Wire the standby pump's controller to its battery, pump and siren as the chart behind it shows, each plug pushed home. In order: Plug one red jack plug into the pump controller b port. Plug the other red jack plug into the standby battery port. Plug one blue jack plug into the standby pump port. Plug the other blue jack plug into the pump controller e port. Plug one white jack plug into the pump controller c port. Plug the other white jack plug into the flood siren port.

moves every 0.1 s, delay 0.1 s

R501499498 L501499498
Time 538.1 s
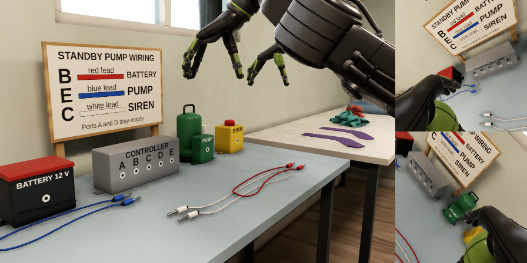C511 R557514525501600499406501535096t515488623i521606624m504606625r487607622l472604602e635514531 L509505444500600500594500466096t515512623i521394624m504394625r487393622l472396602e540488365

B500501497
B500502489
B501504477
R501498499 B502506465
B502507455
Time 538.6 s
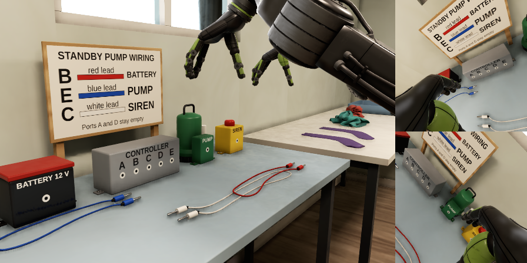C511 R566514529501600499409501542096t515488623i521606624m504606625r487607622l472604602e643514529 L511505452500600500591500458096t515512623i521394624m504394625r487393622l472396602e537488370

L500499499 B502509446
B502510438
B503511432
B503512427
B503513424
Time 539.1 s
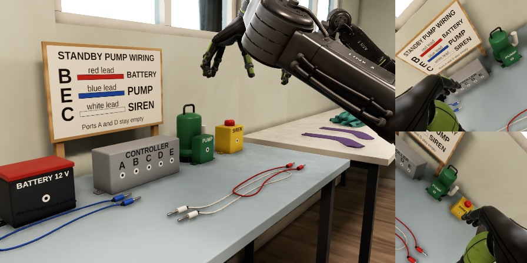C511 R594514536500600499421501561096t515488623i521606624m504606625r487607622l472604602e670514519 L523505474500600500579500439096t515512623i521394624m504394625r487393622l472396602e529488390

B504513423
B504513423
B503513425
B503512429
B503511436
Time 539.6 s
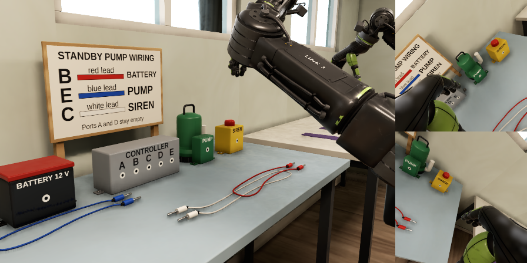C511 R630514536500600499442501581096t515488623i521606624m504606625r487607622l472604602e698514498 L544505497500600500559499419096t515512623i521394624m504394625r487393622l472396602e526488414

B502510443
B502508451
B502506460
B501505472
B500503482
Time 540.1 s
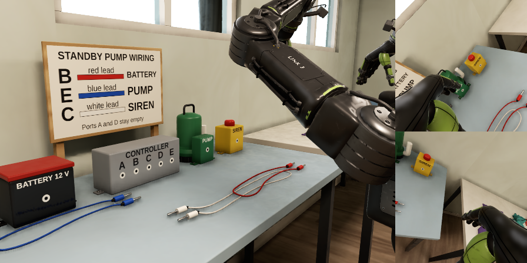C511 R652514532500600499457501590096t515488623i521606624m504606625r487607622l472604602e712514482 L561505508500600499543499410096t515512623i521394624m504394625r487393622l472396602e528488429

hold
hold
hold
hold
hold
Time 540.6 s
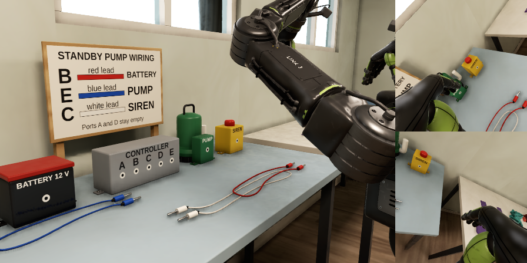C511 R653514531500600499458501591096t515488623i521606624m504606625r487607622l472604602e713514481 L561505508500600500543500410096t515512623i521394624m504394625r487393622l472396602e528488430

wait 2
Lm500502500
Li498500500m500519499r500511501l500502501
Li496500500m500544485r500542494l502524507
Li495500500m502554462r502563467l506554496
Lm502539457r503549448l507560468
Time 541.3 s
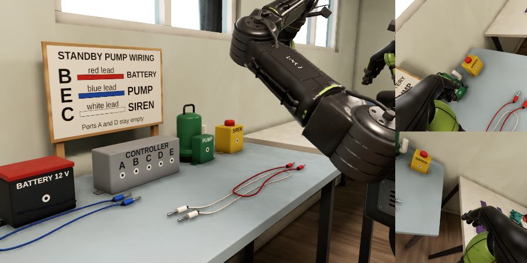C511 R653514531500600499458501591096t515488623i521606624m504606625r487607622l472604602e713514481 L561505508500600500543500410080t515512623i517394624m504441607r488440612l475426609e528488430

Li498500500m502516471l504536455
Ll501509466
Lm500501494l500499488
Lt500499500i500501500m500500495r500499495l501499494
L500501499t500488501i500511501
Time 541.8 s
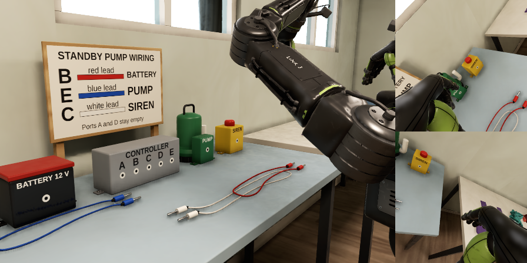C511 R653514531500600499458501591096t515488623i521606624m504606625r487607622l472604602e713514481 L561505508500600500543500410071t515512623i515395624m506457575r490461569l479461562e528488430

L502506499501499499500t500485501i500513501
L505513500501497498500t500487498i500515494
L507520502501496498500t500489492i500514486
L510526503502496497500t501488484i501512484
L511531504503495496500t500490486i501510490
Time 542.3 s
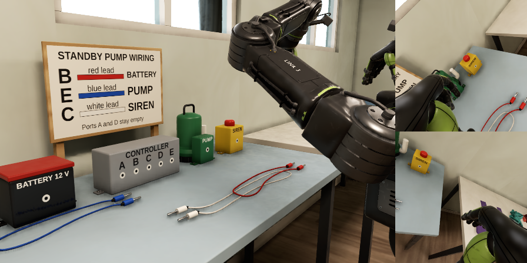C511 R653514531500600499458501591096t515488623i521606624m504606625r487607622l472604602e713514481 L566516510504600503548500412033t516487612i516422610m506457574r490460566l479461560e527492432

L512533504502494496500t500489490i501510496
L512532504502494496500t501489496i501510499
L513532504502495496500t501494499i501505500e501512507
L512533503503495496500t501495500i501504500
L512532503503494497500t499503500i500502499
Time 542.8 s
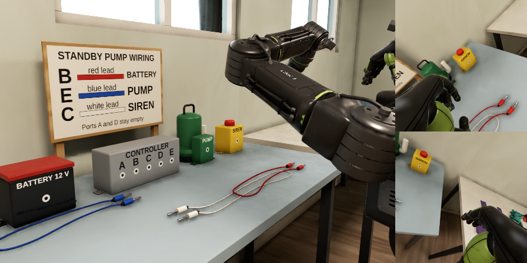C511 R653514531500600499458501591096t515488623i521606624m504606625r487607622l472604602e713514481 L572533512510599507556500417017t517476607i517432608m506457574r490460566l479461560e526500436

L511532504502494497500t500496498i501509497m500500498r500500498l500500498
L512532504503494497500t501498500i500501500m500500501r499500500l499500500
L513533504503494496500t501497500m500500501r500500501l500500501
L512532504503495496500t500499500i500500501m500500501r500500501l500500501
L512532504503495497500t500499500i500499500e508516509
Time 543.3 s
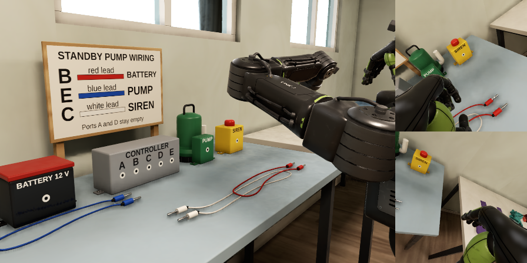C511 R653514531500600499458501591096t515488623i521606624m504606625r487607622l472604602e713514481 L579551516515598513565500424012t517473606i518435608m506457574r490460566l479461560e528510441

L512533503503494497500e510514509
L512532503503494497500
L511532503503495497500
L509532503503495497500
L506530502503495497500
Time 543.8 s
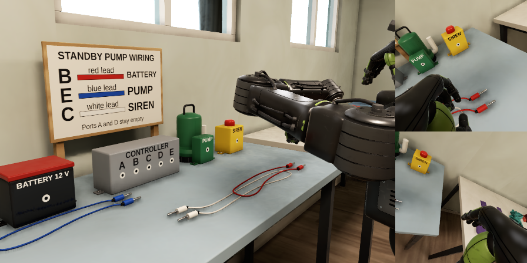C511 R653514531500600499458501591096t515488623i521606624m504606625r487607622l472604602e713514481 L586569518519596520573500431012t517472606i518434607m506457574r490460566l478461560e533519446

L503527500503496498500
L501519499502497499500
L500511499
L500505499
hold
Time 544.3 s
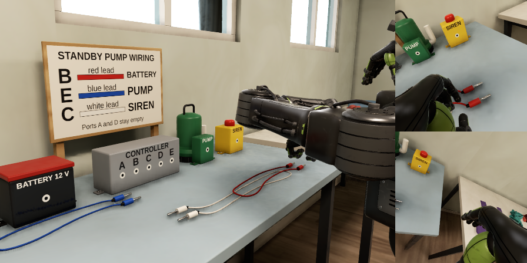C511 R653514531500600499458501591096t515488623i521606624m504606625r487607622l472604602e713514481 L587579519520595523576500435012t517472606i518434607m506457574r490460566l478461560e534526447

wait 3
L499498498
L498497498
Le499496499
hold
hold
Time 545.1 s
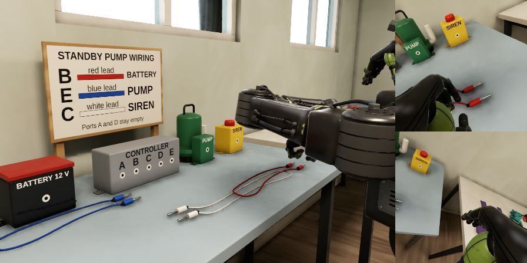C511 R653514531500600499458501591096t515488623i521606624m504606625r487607622l472604602e713514481 L587579519520595524576500435012t517472606i518434607m506457574r490460566l478461560e534525446

hold
L502504502
L504509507
L504514511
L504515512
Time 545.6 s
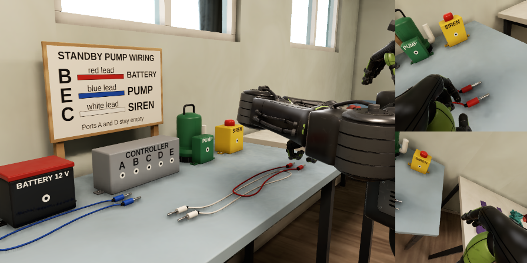C511 R653514531500600499458501591096t515488623i521606624m504606625r487607622l472604602e713514481 L588582521520595523576500435012t517472606i518434607m506457574r490460566l478461560e537527448

Re500499500 L501513509e507518503
L497510505e503518501
L495509503501499499500e501515500
L495508503e501513500
L496507502e500512499
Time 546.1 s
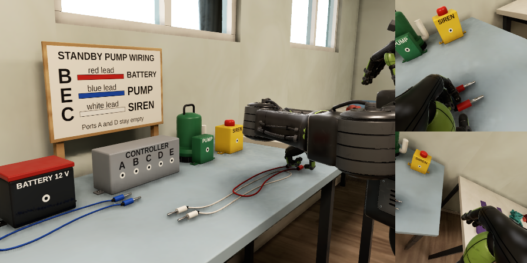C511 R653514531500600499458501591096t515488623i521606624m504606625r487607622l472604602e713514481 L587589526520595524576500435012t517472606i518434607m506457574r490460566l478461560e538536448

L498505500e500509499
Le500506499
hold
hold
Lt500496501i500504501
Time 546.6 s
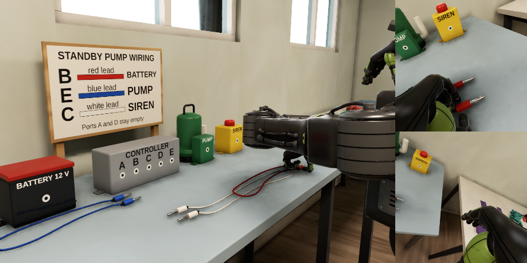C511 R653514531500600499458501591096t515488623i521606624m504606625r487607622l472604602e713514481 L587591526520595524576500435012t518472606i518434607m506457574r490460566l478461560e538538448

hold
Li501505500
L499501499t500497500i501505500
Li500505500
Lt499498500i500505500
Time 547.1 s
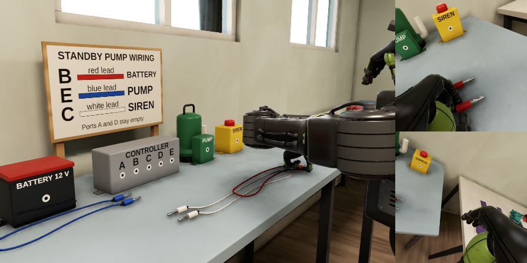C511 R653514531500600499458501591096t515488623i521606624m504606625r487607622l472604602e713514481 L587591526520595524576500435004t518468606i519440608m506457574r490460566l478461560e538538448

Lt499501499i500501499
Lt500498498i501503498m500500499r500500499l500500499
Lt500496498i501504497m500500497r500500497l501500497
Lt500495498m500500497
Lt500495499i501506498m500500497r500500497l501499497
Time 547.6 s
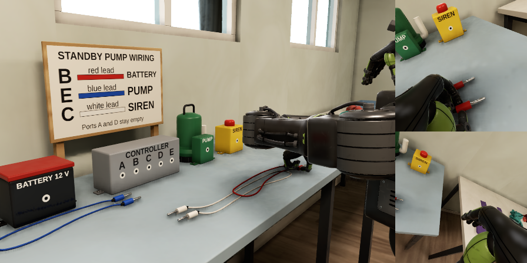C511 R653514531500600499458501591096t515488623i521606624m504606625r487607622l472604602e713514481 L587591526520595524576500435002t518467605i519442607m506457572r490460564l479461558e538538448

Lm500500497r500500497
Lt500495498m500500497r500500497l500500498
Li501507497m500500497r500500497l500500498
hold
L500500499m500500497r500499497l500499498
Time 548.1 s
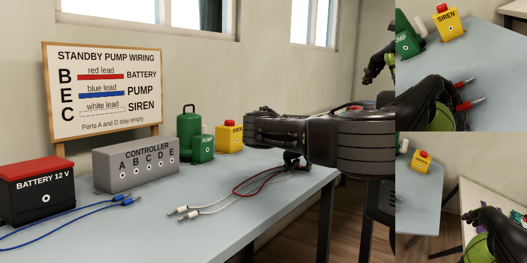C511 R653514531500600499458501591096t515488623i521606624m504606625r487607622l472604602e713514481 L587591526520595524576500435001t518466606i519442608m506457567r490460559l479460554e538538448

L500498499
L500495499
L499490498t500496498i500506497m500499498r500499499l500499498
L498486497500499500500t500498499i500504498l500499499
L491483493500496499500t500499499m500499500r499498500
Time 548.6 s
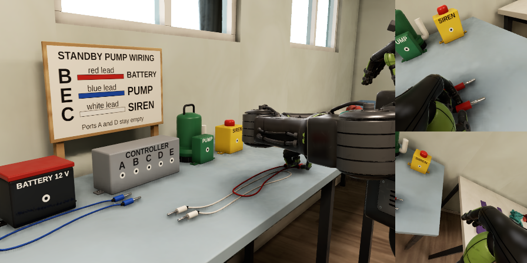C511 R653514531500600499458501591096t515488623i521606624m504606625r487607622l472604602e713514481 L586588526520595524577500436002t518466606i518442608m506456564r490459557l478458551e538537448

L484482489499493499500m500500502r499499501l500501502
L475482484499490498500r500500502
L468482480499487497500t500498499m500500502e477491490
L463483477499484497500l501500501e475490488
L461483475499483497500t500497499i501505498l501500500e474492486
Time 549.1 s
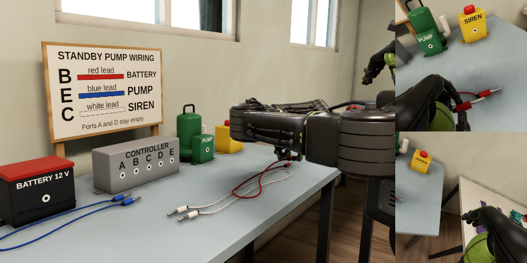C511 R653514531500600499458501591096t515488623i521606624m504606625r487607622l472604602e713514481 L572578517519594527588496453002t518466606i518442608m506456566r490458559l478459553e527532443

L461484475499483496500t500497498m500500499r500499499e474495484
L461484475498483496500t500496498i501506497m500500498r500499498l500499498
L461484476498483497500t500495498i501507497m500499498
L460485475498483497500t500495497i501507496m500499498r499499498e478488482
L460484475499483497500e477475479
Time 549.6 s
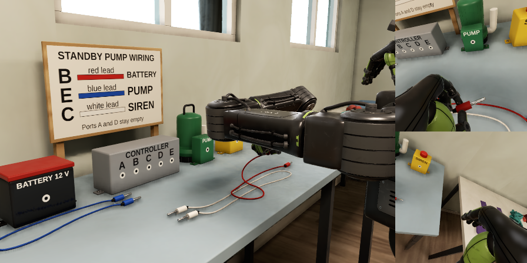C511 R653514531500600499458501591096t515488623i521606624m504606625r487607622l472604602e713514481 L548569503515594531598488487003t518466606i518443608m506455563r490457557l478458552e513529433

L460484475499483497500e479475478
L461488475499483497500e481479477
L461492475499483496500e481483475
L460497474500482496500e481494475
L459502474500483497500t500496498i501506497l500500499e481503474
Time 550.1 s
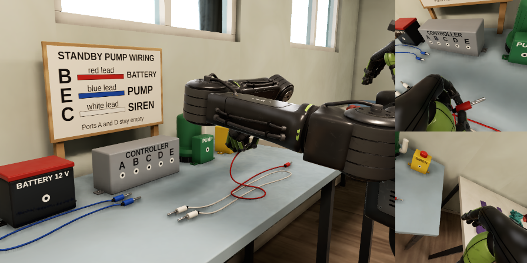C511 R653514531500600499458501591096t515488623i521606624m504606625r487607622l472604602e713514481 L527565489510593535596482520002t518466606i518443608m506455563r489457556l478458551e501519419

L459506475501483497500t500498499i501504498e481506472
L460507475501483497500t500499499m500501501r500501501l501501501e482507471
L460507474501483497500m500501502r500501502l501501502e484507471
L460508474501483497500m500501503l501501502e486506471
L460508475502483497500r500500502
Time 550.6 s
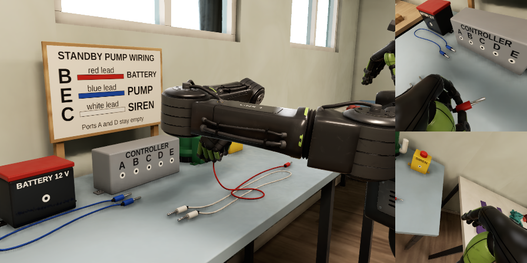C511 R653514531500600499458501591096t515488623i521606624m504606625r487607622l472604602e713514481 L506569477505592539586476546002t518466606i519442608m506456565r490458558l479459553e492522403

L460508475502483497500
L460508475501483497500
L461508477501484497500
L466509482501486498500
L470511487501489498500
